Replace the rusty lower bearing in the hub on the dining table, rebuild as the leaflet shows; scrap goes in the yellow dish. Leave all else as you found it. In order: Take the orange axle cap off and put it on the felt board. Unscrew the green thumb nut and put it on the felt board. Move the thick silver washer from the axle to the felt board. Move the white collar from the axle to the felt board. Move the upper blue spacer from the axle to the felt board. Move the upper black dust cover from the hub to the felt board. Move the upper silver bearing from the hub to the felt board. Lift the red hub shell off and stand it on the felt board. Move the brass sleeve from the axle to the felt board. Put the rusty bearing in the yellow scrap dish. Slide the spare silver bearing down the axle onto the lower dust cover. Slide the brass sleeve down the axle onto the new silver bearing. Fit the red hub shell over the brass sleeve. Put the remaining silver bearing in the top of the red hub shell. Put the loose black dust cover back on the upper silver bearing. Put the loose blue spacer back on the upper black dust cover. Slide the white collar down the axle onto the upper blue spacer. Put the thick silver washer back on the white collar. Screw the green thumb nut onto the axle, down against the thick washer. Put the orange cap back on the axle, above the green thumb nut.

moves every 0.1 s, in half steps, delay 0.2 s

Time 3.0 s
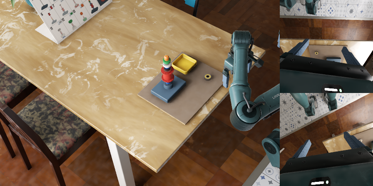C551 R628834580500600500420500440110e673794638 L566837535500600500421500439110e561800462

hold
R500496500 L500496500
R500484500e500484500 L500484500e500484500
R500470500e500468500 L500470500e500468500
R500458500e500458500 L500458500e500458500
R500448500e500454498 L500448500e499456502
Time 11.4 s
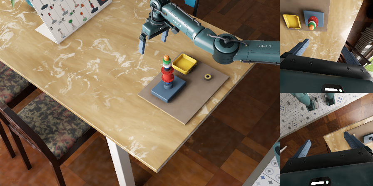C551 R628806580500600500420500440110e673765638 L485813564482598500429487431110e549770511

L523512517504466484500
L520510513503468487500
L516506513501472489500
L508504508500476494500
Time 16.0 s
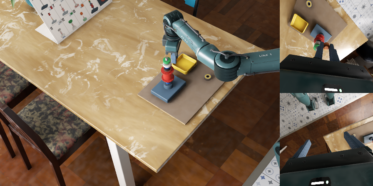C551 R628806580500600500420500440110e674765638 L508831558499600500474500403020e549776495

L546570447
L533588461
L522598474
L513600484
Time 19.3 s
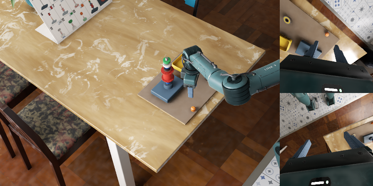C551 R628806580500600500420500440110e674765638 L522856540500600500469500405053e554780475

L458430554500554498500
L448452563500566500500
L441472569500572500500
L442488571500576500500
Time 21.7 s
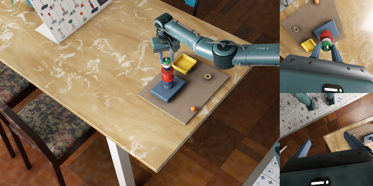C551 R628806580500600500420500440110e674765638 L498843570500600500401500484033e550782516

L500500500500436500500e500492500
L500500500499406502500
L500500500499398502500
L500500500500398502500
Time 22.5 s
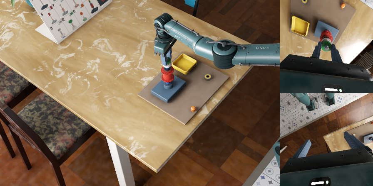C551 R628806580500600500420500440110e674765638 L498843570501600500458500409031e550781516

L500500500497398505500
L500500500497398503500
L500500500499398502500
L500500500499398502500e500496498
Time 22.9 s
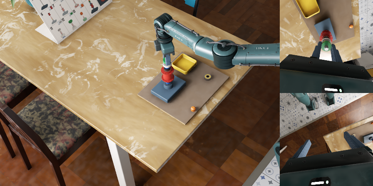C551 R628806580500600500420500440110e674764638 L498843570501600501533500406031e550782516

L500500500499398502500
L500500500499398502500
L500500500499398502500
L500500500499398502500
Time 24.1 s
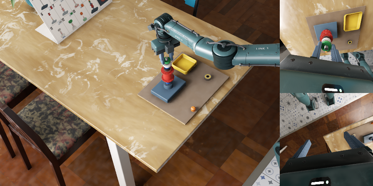C551 R628806580500600500420500440110e674765638 L498843570501600501589499545031e550782516

hold
L500500500500508502500
L500500500500546500500
L500500500500588498500
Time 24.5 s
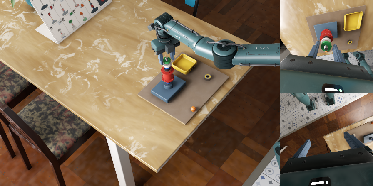C551 R628806580500600500420500440110e674765638 L498843570501600500589499545044e550782516

L500500500500606498500
L500500500501610498500e500494498
L500500500501610498500
L500500500500610500500
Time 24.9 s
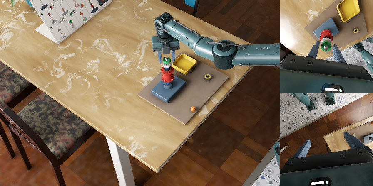C551 R628806580500600500420500440110e674765638 L498843570500600500600500493044e550782516

L500502500500610498500
L500500498500610498500
L500500500501610498500
L500500500501610498500e499494502
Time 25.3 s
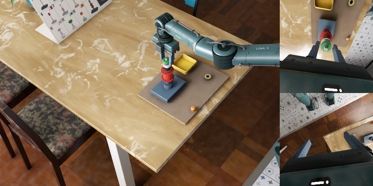C551 R628806580500600500420500440110e674765638 L498843570500600500562500421044e550782516

L500500500500610498500
L500500500500610500500
L500502500500610498500
L500500500500610498500
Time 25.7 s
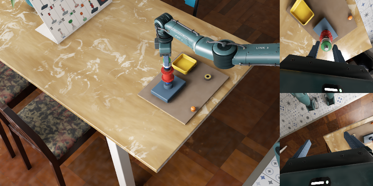C551 R628806580500600500420500440110e674764638 L498842570500600500484500401044e550781516

L500500500500610498500
L500500500500610498500e500494500
L500500500501610498500
L500500500501610498500
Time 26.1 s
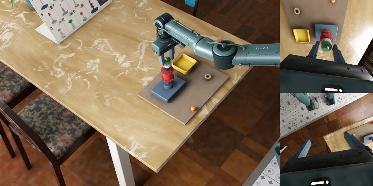C551 R628806580500600500420500440110e674765638 L498843570500600500416500445044e550782516

L500500500500610498500
L500500500500610498500
L500500500500610498500e500496502
L500502500502610500500
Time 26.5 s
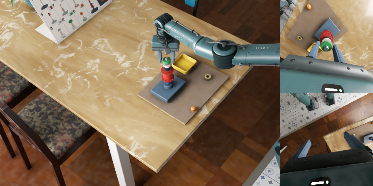C551 R628806580500600500420500440110e674765638 L498843570501600500403501525044e550781516

L500500500502612500500
L500500498500610498500
L500500500500610498500e500496502
L500500502500610498500
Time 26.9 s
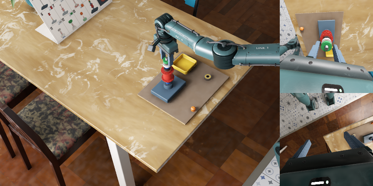C551 R628806580500600500420500440110e674765638 L498843570500600500454500589044e550781516

L500500500500610498500
L500502500501602498500
L500500500502564500500
L498500500500524500500
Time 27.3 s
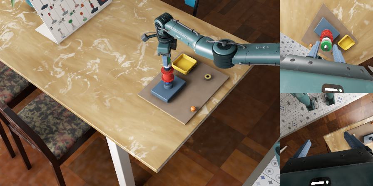C551 R628806580500600500420500440110e674765638 L498843570500600499534500594044e550781516

L500500500
hold
hold
L500500500500498500460
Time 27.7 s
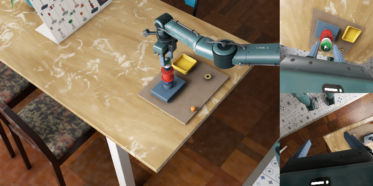C551 R628806580500600500420500440110e674765638 L498843570501600500560500580044e550781516

L500500500500500500460
L500500500500500500462
hold
L500500500500492500500
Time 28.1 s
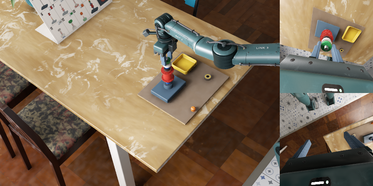C551 R628806580500600500420500440110e674765638 L498843570500600500559500581034e550781516

L500500500500454502500e498496499
L500500500500412502500
L500498500500394502500
L500498500499390502500
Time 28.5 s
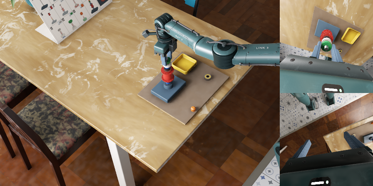C551 R628806580500600500420500440110e674765638 L498843570500600500547500588033e550781516

L500498500499390502500e500494500
L500498500499390502500
L500500498499390502500
L500500498499390502500
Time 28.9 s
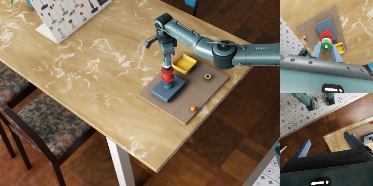C551 R628806580500600500420500440110e674765638 L498843570501600500468500595033e550781516

L500500498499388502500
L500500498499388502500e499498502
L500500498499390502500
L500500498499390502500
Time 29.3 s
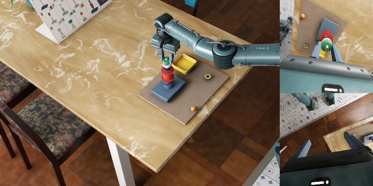C551 R628806580500600500420500440110e674765638 L498843570500600500408500540033e550782516

L500500498499390502500
L500500498499390502500e500494498
L501500498499388502500
L501500498499388502500
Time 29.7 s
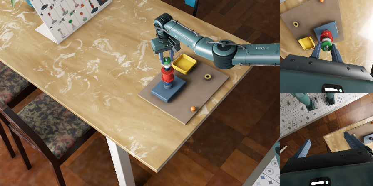C551 R628806580500600500420500440110e674765638 L498843570501600500408501460033e550782516

L502500500497390503500
L502500500497390503500
L502500500497390503500
L502500500499390502500e498496500
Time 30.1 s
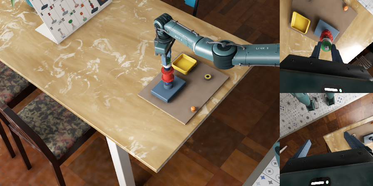C551 R628806580500600500420500440110e674765638 L498843570501600501469501405033e550782516

L502500500498390500500
L502500500498390500500
L502500500498390500500
L502500500498390500500
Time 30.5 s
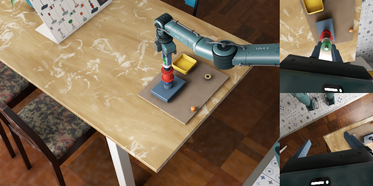C551 R628806580500600500420500440110e674765638 L498843570500600501549500413033e550781516

L500500500499390502500e500496500
L500500502499388502500
L500500502499388502500
L500500502499398502500
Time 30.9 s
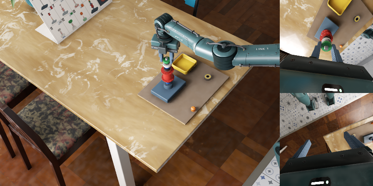C551 R628806580500600500420500440110e674765638 L498843570500600500597500477033e550782516

L500500500500436502500
L500500500500476502500
hold
hold
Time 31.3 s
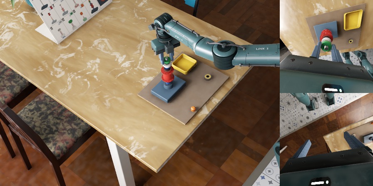C551 R628806580500600500420500440110e674765638 L498843570501600500590499544033e550782516

L500500500499500502510
hold
L500500500500502500500
L498500500
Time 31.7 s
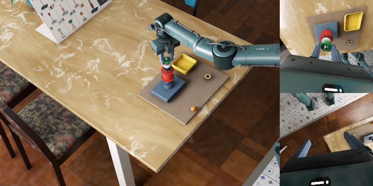C551 R628806580500600500420500440110e674765638 L498843570501600500589500546037e550782516

L498500500500508500500
L500500500500546500500e500492498
L500500500500586500500
L500498500501606498500
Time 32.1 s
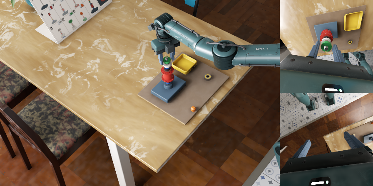C551 R628806580500600500420500440110e674765638 L498843570501600500590500544043e550782516

L500500500501610498500
L500500500500610498500
L500500500500610498500
L500500500500610498500e500494500
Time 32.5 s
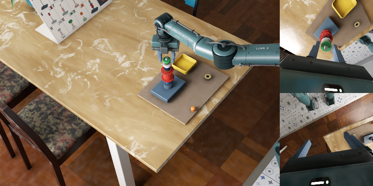C551 R628806580500600500420500440110e674765638 L498843570500600500596500473043e550782516

L500500500501610498500
L500498500501610498500
L500500500500612498500
L500502500500612498500
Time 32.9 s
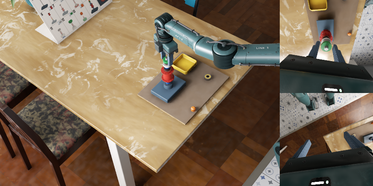C551 R628806580500600500420500440110e674765638 L498842570500600500545500411043e550781516

L500500500500610498500e500492500
L500500500501610498500
L500498500501610498500
L500500500500610498500
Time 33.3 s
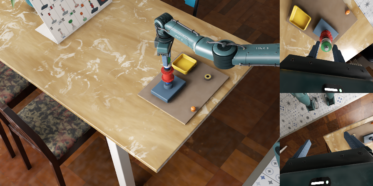C551 R628806580500600500420500440110e674765638 L498843570500600500464500407043e550781516

L500500500500610500500
L500502500501610498500
L500502498500610498500e500498502
L500500500500610498500
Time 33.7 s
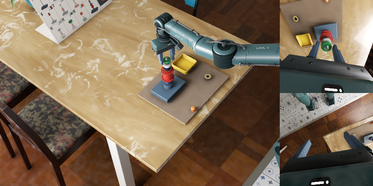C551 R628806580500600500420500440110e674765638 L498842570500600500407500464043e550781516

L500500502500612500500
L500500500502612500500
L500500500501610498500e500496498
L500500500500610498500
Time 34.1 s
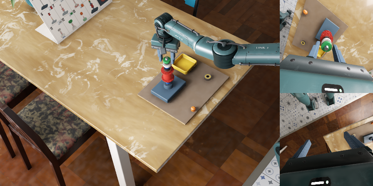C551 R628806580500600500420500440110e674765638 L498843570500600500411500545043e550781516

L500498500500610498500
L500500500500610498500
L500502500500610498500
L500500500501610498500e500494498
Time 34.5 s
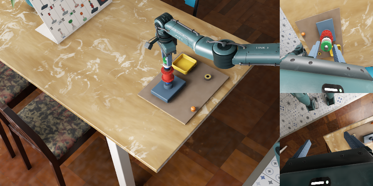C551 R628806580500600500420500440110e674765638 L498842570500600500473500596043e550781516

L500500500501602498500
L500498500500564500500
L500500500500524500500
hold
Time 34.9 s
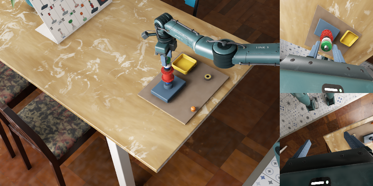C551 R628806580500600500420500440110e674765638 L498843570501600500551500586043e550781516

hold
L500500500500500500460
L500500500500500500460
L500500500500500500461
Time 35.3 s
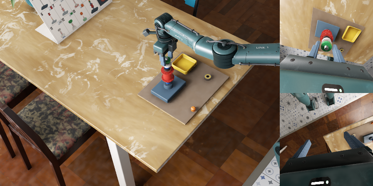C551 R628806580500600500420500440110e674765638 L498843570500600500560500580043e550781516

hold
L500500500500492500500
L500500500500452502500
L500500500500412502500
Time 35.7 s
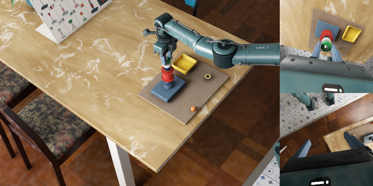C551 R628806580500600500420500440110e674765638 L498843570500600500560500580032e550781516

L500500500500394502500
L500500500499390502500e500496502
L500500500499390502500
L500500500500390502500
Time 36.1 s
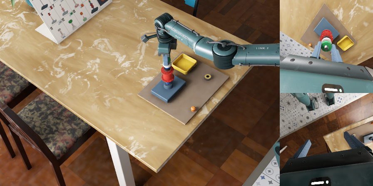C551 R628806580500600500420500440110e674765638 L498843570500600500509500600032e550781516

L500500500500388500500
L500500500500388502500e498496500
L500500500499390502500
L500500500499390502500
